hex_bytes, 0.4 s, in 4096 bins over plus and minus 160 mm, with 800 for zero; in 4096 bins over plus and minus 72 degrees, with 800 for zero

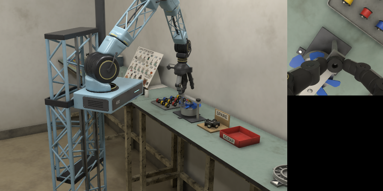R 236 645 2197, 1 100 1, 49 -1 87, 22, tips 0 -24 175, 30 99 175, 0 21 177, -30 99 175. Base. Camera 793, 0 30 96, 100 1 0

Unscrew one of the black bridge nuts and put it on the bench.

8097FF7FB800809328F3F800800800800800800800800800800800800800800800
